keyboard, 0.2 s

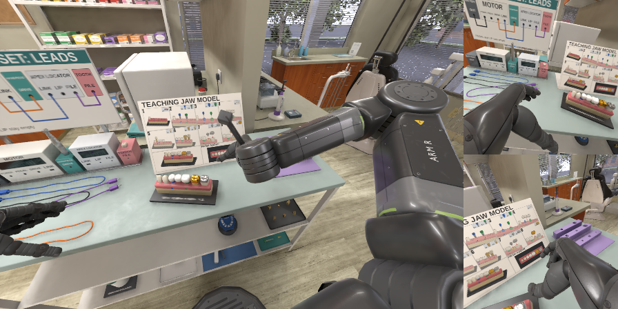R -11 330 384, -58 71 40, 56 0 83, 40, tips 15 9 124, 15 84 126, 6 44 74, -10 40 66, -22 39 60. L -370 340 145, 58 71 41, 58 0 -81, 96, tips 15 12 123, 21 -106 124, 4 -106 125, -13 -107 122, -28 -104 102. Base. Head -21 39. Camera 512, 1 66 75, 100 -1 0

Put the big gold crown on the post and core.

esc
